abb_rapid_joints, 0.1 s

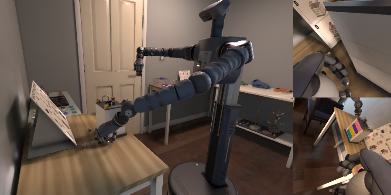R joints 75 90 -74 98 124 -74 -67, 420 -430 267, 0 1 -100, 34 94 1, 29, tips 15 25 124, 24 69 125, 6 69 125, -10 40 66, -22 40 59. L joints 66 22 -89 39 93 -29 8, 726 178 22, -4 -25 -97, -99 14 0, 28, tips 15 -25 124, 24 -68 125, 6 -68 125, -10 -40 66, -22 -39 59. Torso joints 757. Base. Camera 744 903 437, -27 -93 -26, -96 27 3
T_ROB_R: MoveAbsJ [75.2,90.3,-74.3,97.8,124.1,-74.5,-67.1], vmax, fine, tool0;
T_ROB_R: g_MoveTo 29.4;
T_ROB_R: Set_thumb [15.0,24.8,124.2];
T_ROB_R: Set_index [24.2,69.4,125.2];
T_ROB_R: Set_middle [6.1,68.9,125.2];
T_ROB_R: Set_ring [-9.9,40.2,65.6];
T_ROB_R: Set_little [-21.7,39.6,59.1];
T_ROB_L: MoveAbsJ [65.7,22.1,-89.3,39.5,92.6,-28.5,7.9], vmax, fine, tool0;
T_ROB_L: g_MoveTo 28.1;
T_ROB_L: Set_thumb [14.6,-25.0,124.2];
T_ROB_L: Set_index [23.7,-67.9,125.1];
T_ROB_L: Set_middle [6.3,-68.2,125.4];
T_ROB_L: Set_ring [-10.3,-39.9,65.9];
T_ROB_L: Set_little [-21.5,-38.6,59.3];
Set_torso [756.6];
Set_base [0.0,0.0,0.0];

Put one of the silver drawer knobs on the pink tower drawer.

T_ROB_R: g_MoveTo 29.1;
T_ROB_R: Set_thumb [14.8,24.7,124.2];
T_ROB_R: Set_index [24.1,69.0,125.1];
T_ROB_R: Set_middle [6.1,68.9,125.1];
T_ROB_R: Set_ring [-9.9,40.2,65.7];
T_ROB_R: Set_little [-21.5,39.7,58.7];
T_ROB_L: MoveAbsJ [65.7,21.9,-89.2,39.1,92.7,-28.6,7.6], vmax, fine, tool0;
T_ROB_L: Set_thumb [14.7,-24.9,124.2];
T_ROB_L: Set_index [23.7,-68.0,125.1];
T_ROB_L: Set_middle [6.3,-68.0,125.5];
T_ROB_L: Set_ring [-10.3,-39.8,65.9];
T_ROB_L: Set_little [-20.7,-38.8,59.0];
Set_base [-0.1,0.0,0.0];
